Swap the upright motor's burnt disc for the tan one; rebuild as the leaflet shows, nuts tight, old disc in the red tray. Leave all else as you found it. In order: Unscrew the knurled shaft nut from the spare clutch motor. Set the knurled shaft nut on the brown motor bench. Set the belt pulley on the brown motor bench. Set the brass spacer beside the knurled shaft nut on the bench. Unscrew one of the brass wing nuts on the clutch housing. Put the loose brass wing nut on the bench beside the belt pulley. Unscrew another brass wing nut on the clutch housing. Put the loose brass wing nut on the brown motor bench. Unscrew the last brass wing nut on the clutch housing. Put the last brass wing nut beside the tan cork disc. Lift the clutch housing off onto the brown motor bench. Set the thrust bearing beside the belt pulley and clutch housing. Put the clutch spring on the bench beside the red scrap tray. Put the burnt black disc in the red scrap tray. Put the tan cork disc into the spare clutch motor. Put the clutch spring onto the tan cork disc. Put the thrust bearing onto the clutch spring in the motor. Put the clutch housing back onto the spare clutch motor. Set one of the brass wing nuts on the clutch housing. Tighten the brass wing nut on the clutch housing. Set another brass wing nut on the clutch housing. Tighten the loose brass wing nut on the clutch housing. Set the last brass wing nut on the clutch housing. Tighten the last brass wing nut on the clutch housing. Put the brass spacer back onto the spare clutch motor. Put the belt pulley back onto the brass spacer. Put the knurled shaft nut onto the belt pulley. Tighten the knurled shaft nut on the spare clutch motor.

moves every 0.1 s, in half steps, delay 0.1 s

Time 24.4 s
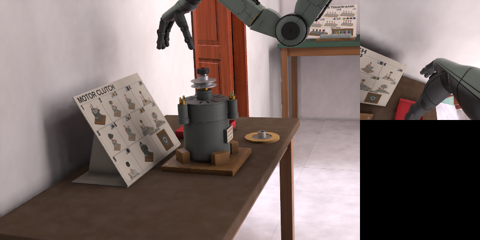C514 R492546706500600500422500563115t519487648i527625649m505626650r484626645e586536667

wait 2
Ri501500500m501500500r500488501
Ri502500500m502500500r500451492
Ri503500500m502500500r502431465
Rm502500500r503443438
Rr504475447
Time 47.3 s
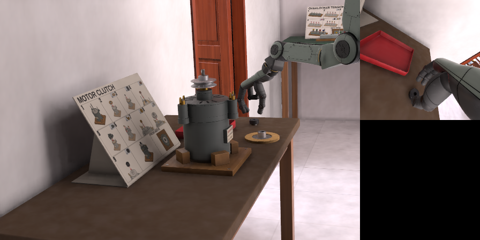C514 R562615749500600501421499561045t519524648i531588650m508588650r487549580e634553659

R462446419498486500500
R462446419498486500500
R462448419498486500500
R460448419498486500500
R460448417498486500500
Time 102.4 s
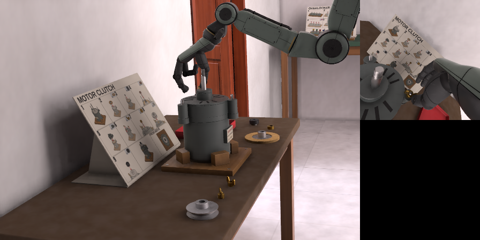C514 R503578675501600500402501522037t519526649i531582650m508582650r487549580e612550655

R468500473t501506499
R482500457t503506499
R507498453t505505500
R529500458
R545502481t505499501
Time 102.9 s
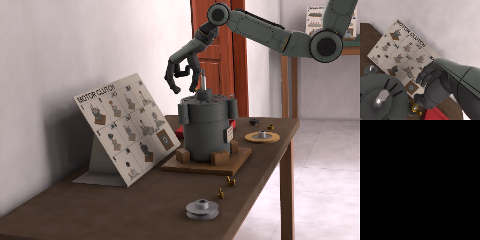C514 R499578667500600500402500522027t518535648i531582650m508582650r487549580e611550653

R552502506t503496501
R539502534500500500500t501494501
R519502549t499494501
R491502549t497494501
R466500539t495496500
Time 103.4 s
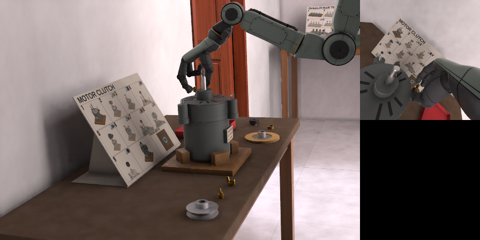C514 R508578671500600500402500522031t525532649i531582650m508582650r487549580e618551653

R451498517t494499500
R449498492
R462500468t497505499
R483500451t500506499
R510498449t503506499
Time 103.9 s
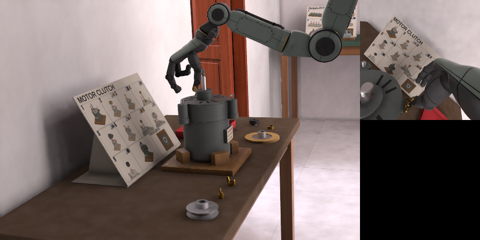C514 R498578673500600500402500522038t515525649i531582650m508582650r487549580e608549655

R533500456t506505500
R549502481t506500500
R553502508t504498501
R542502533t502496501
R519502549t500495501
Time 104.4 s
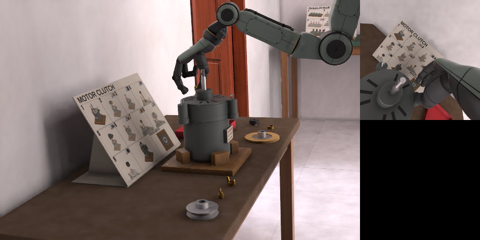C514 R506578666500600500402500522028t521535648i531582650m508582650r487549580e616551652

R491502549t498495501
R468502540t496496500
R453500517t495499500
R449498492t496503499
R460498468t497505499
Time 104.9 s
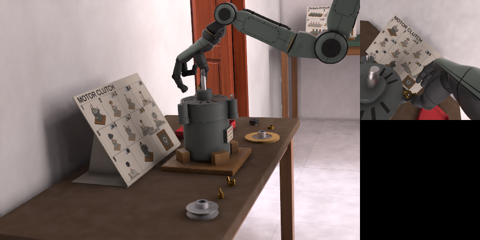C514 R503578676500600500402500522038t520525649i531582650m508582650r487549580e612550656

R483500451t500506499
R510500449t503506500
R535500457
R549502481t506500501
R553502508t504497501
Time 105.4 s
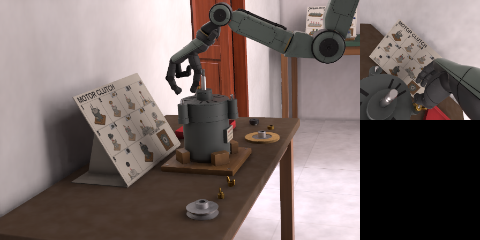C514 R500578665500600500402500522028t517535648i531582650m508582650r487549580e611550653

R541502535t502496501
R519502549t499495501
R491502549
R466500539t496496500
R451498517t495499499
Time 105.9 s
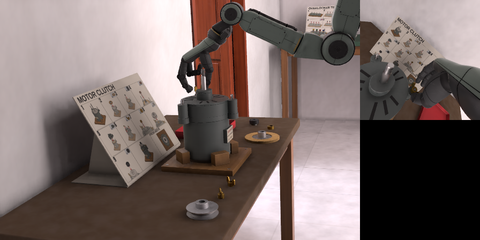C514 R507578673500600500402500522034t523529650i531582650m508582650r487549580e617551654

R451500493t497501499
R465500466t499502500
R485498451
R511498451
R534500461
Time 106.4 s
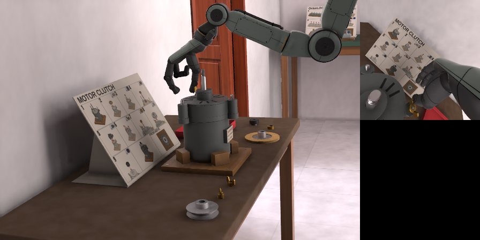C514 R497578670500600500402500522033t519530649i531582650m508582650r487549580e608549654

R546500487
R549500509
R534500527
R517500537
R503500533
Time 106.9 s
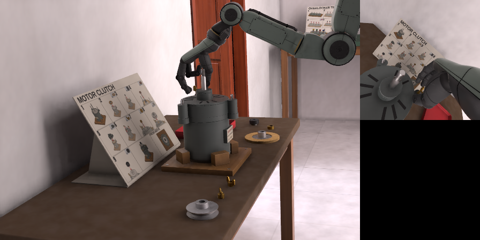C514 R508578669499600500402499522033t519530649i531582650m508582650r487549580e618551653

R494502523
R494500511
hold
hold
R500500500
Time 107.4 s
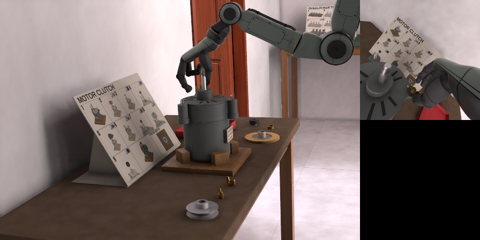C514 R508578673500600500402500522033t519530649i531582650m508582650r487549580e617551654

R502500500
R505500495
R510500487
R509502481
R505502481
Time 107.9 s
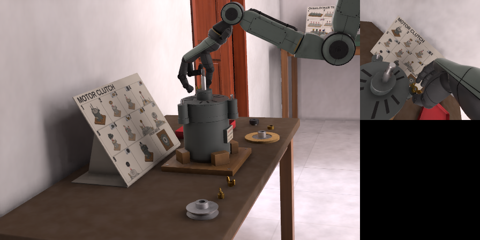C514 R509578670500600500402500522033t519530649i531582650m508582650r487549580e619552653

R502502488
hold
hold
Rt500503500i500498500m500499500
Rt500506500i500495500m500495500
Rt500506500i500495500
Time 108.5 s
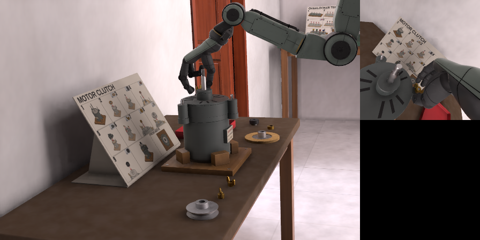C514 R509579669500600500402500522030t519532649i531581650m508581650r487549580e619552653

Rt500506500i500495500m500495500
Rt500505500i500495500m500495500
Rt500505500i500495500m500495500
Rt500501500i500495500m500495500
Ri500495500m500495500
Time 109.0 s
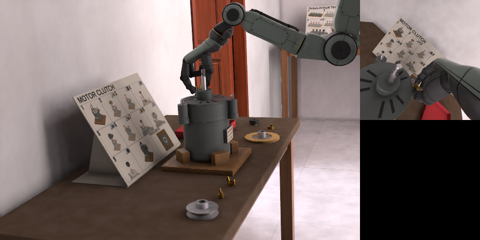C514 R509578669500600500402500522014t519539649i531572650m508573650r487549580e619552653

Rt500500499i500495500m500495500
Ri500494500m500495500
Rt500504499i500499499m500500499
Rt501510498i499498499m500499499r500500499
Rt502514497i499497498m499497498r500500496
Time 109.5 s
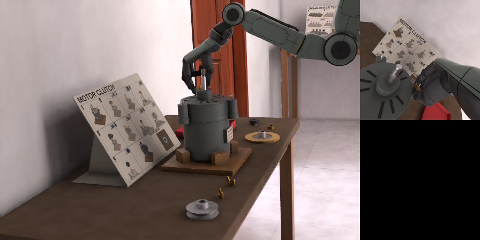C514 R509578669500600500402500522011t519538649i531567650m509568650r487549580e619552653

Rt502515496i499494498m499494498
Rt502513496i499493497m499494497r500500496
R500498500i499492497r500500497
R500496500t501513496r500500497
Rm500495498r500501497
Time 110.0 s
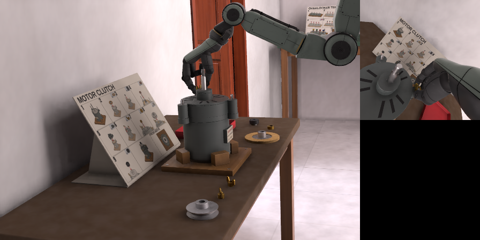C514 R510578669500600500402500522008t519541649i531568650m508567649r487549574e619552653

hold
Ri498493498r500501497
hold
Rr500501497
R500498500
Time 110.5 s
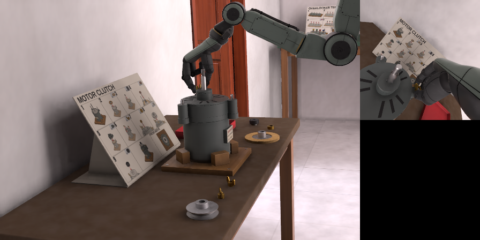C514 R510578669500600500402500522008t519541649i531568650m508568649r487550570e619552653

R500496500
R500494500
R500490500
R500474500
R502460502
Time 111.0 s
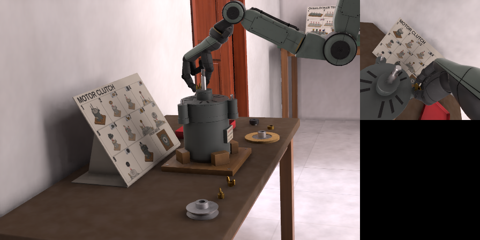C514 R510576669500600500402500522008t519541648i531568650m508568649r487551568e618551653

R514460512
R529476525
R543514537
R550548542
R547576537
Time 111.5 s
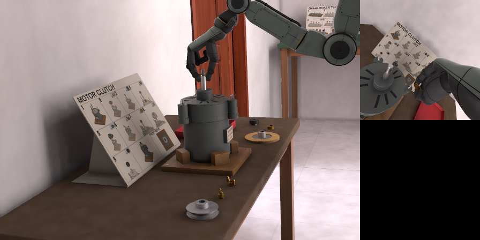C514 R515571674500600500402500522008t519541648i531568650m508568649r487551568e621552654

R538592532
R534600527
R532598527
R534598527
R535598525t503513497i498492497r500501499
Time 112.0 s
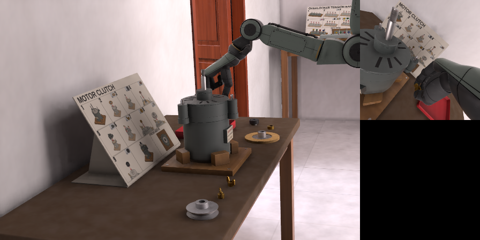C514 R526596683500600500402500522008t519541648i531568650m508568649r487551568e636554651

R531596525
R527592522
R518582515
R511572510
R505558505
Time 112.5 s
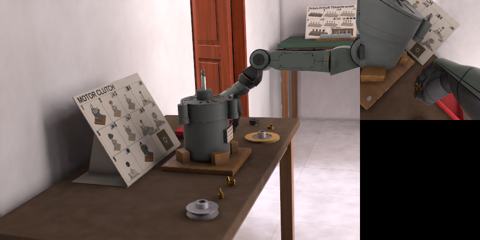C514 R534621689500600500402500522008t519541649i531568650m508568649r487552567e641554649

R502542500t501510497i499494498m500496499
R500522500t500503499i500498499m500499499
Rt500499500i500501500m500500499
R500504500m500501500
Rt500499500i499501500m500501500
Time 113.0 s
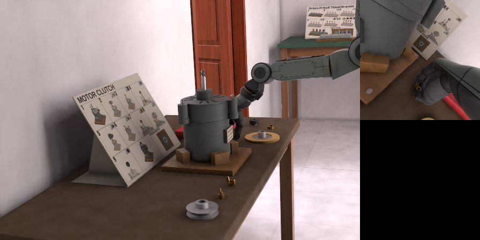C514 R535631689500600500402500522010t520540649i531569650m508569649r487552567e640554650

Rt500499500m500501500
Rt500497500i500503500m500503500
Rt500493500i500508500m500508500r500499504
Rt500490500i500510499m500509500r500498506
Rt500490500i500509499m500506500r500499506
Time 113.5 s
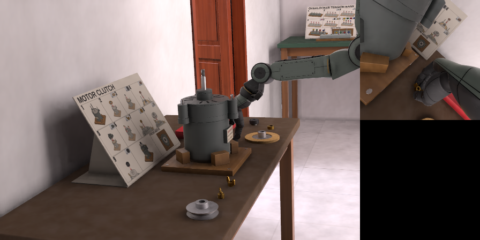C514 R534631690500600500402500522016t520539648i531573650m508573649r487551568e640554650

Rt500492500r500499507
Ri500499500r500499506
Ri500497501r500499505
hold
Ri500501500
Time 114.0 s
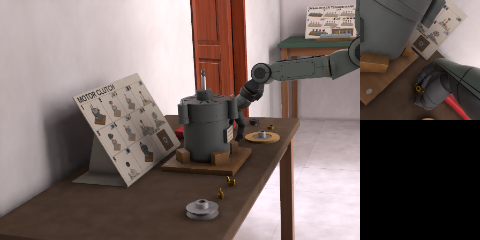C514 R534631690500600500402500522030t520530648i531580650m508579650r487549578e640554650

Rt500504501i500499500
Rt500504500i500497500m500498500
Rt501509498i500494499m500496499r500500497
Rt501513497i499494498m500494498r500500496
Rt500502500i500502500m500502500r500500501
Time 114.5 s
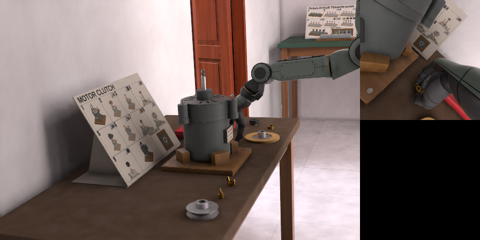C514 R535631689500600500402500522018t520537647i530574649m508575648r487549577e640554650

Ri500505501m500504501
Rt499493502i501506501
Rt499494502i501504501m500501501
Ri501503501
Rt499495501i500500501
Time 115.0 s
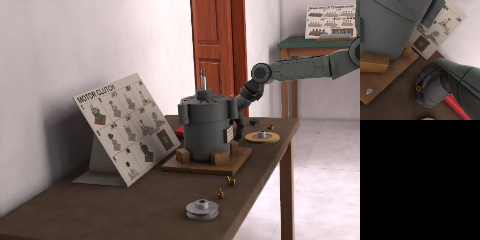C514 R534631689500600500402500522025t520535648i531580650m508579650r487549580e640554650

R502500498i500498500
R502482498
R500456500t500496501i499499499m500501500
R498428498t501500500i499501500
R497410493500498500500
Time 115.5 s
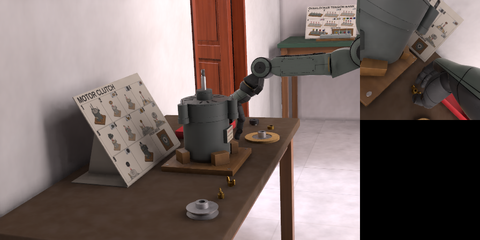C514 R534621689500600500402500522031t519530650i530579650m508579650r487549580e641554649

R492400485500496500500t500499499i500505500m500504500
R489396478498496498500t500501500i500501500m500501500
R486396474498496498500t500497500i500503500m500504500
R484398471498494500500t500499500i500501500m500501500
R481400463500494500500t500496500i500504500m500505500
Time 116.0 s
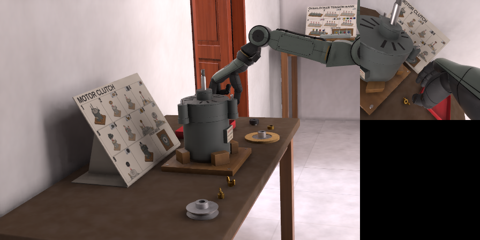C514 R531593683499600500402499518035t519529649i530583650m508583650r487549580e640554649

R478402456500494498500t500500499i501500500m500501500
R474410447498494498500t500497500i500503500m500503500
R468416441498494498500t500499500i500501500m500500499
R465420434498494500500t500496500i500504500m500504500
R464424432498494500500t500499500i500501500m500501500
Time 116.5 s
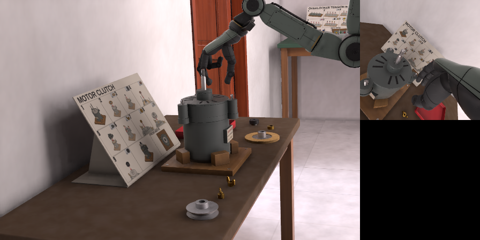C514 R525571670500600501401500513040t519526649i531586650m508586649r487549580e631554652

R464426428498494500500t500496500i500504500m500504500
R464428430498494500500t500499500i500501500m500501500
R467438436t500496500i500504500m500504500
R472452445500496498500t500493500i500506500m500506500
R480486459t500493500i500507500m500507500
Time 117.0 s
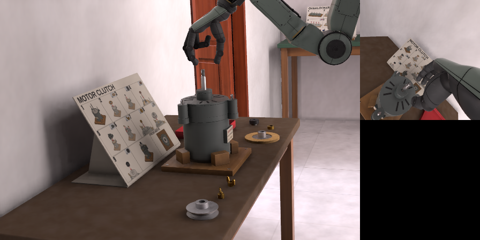C514 R515552652500600500400500509050t519522649i531591650m508591650r487549580e614550651

R488524474498498500500
R496558487
R498578498
R500586502
R500584502
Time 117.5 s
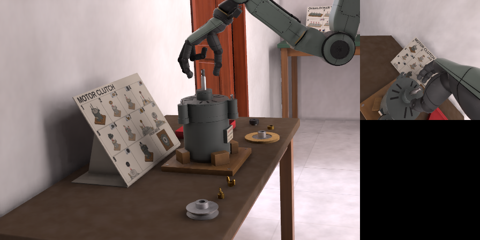C514 R513566647501600500400501507061t519516649i531596650m508597650r487549580e617551649

R502568500
R502548500
R500524502
R502508502
hold
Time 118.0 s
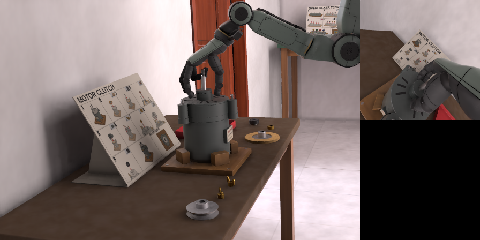C514 R513578647500600500400500508061t519516649i531596650m508597650r487549580e623553649

Rt501504500i500498500m500498500
Rt501507500i500495500m500495500
hold
Rt500504500i500495500m500495500
Rt500504500i500494500m500495500
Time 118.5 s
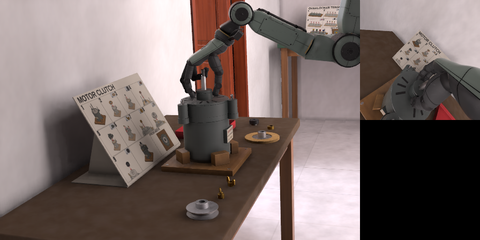C514 R513578647500600500400500508050t520523649i531591650m508591650r487549580e623553649

Ri500494500m500495500
Rt500499500i500494500m500495500
Rt499500500i500499500m500499500
Rt501513497i499494498m500495498r500500499
Rt502527494i499488497m500490497r500500496
Rt503535490i498483496m499485495
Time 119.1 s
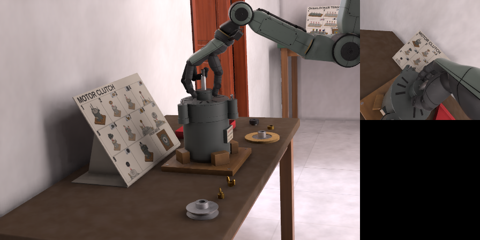C514 R513578647500600500400500508042t520525648i531586650m508586649r487549578e623553649

Ri498483496r500500496
Rt503534490i498482496m499484495r500500497
Rr500500497
Rr500501497
hold
